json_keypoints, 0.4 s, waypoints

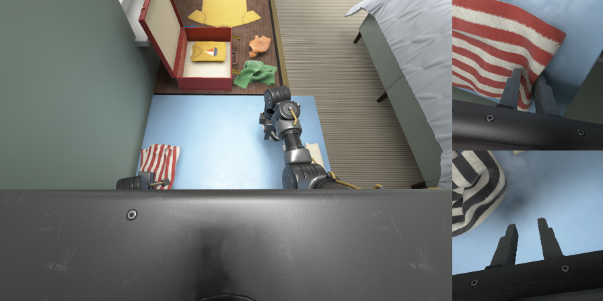R 516 -182 886, -17 0 -99, -98 9 17, 30. L 291 309 835, 25 7 -97, -97 3 -25, 20. Base. Head 0 66. Camera 110 0 1618, 41 0 -91, 0 -100 0
{"right": {"points": [536.8, -182.4, 1004.4, 540.6, -184.5, 882.0, 491.9, -179.9, 890.4]}, "left": {"points": [261.2, 300.3, 950.7, 271.5, 309.7, 829.8, 310.4, 308.5, 839.7]}, "base": [0.0, 0.0, 0.000], "head": [-0.002, 1.153]}

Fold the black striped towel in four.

{"left": {"points": [264.4, 291.0, 993.1, 275.0, 300.4, 872.3, 313.8, 299.1, 882.2]}, "base": [-0.1, 0.0, 0.000]}
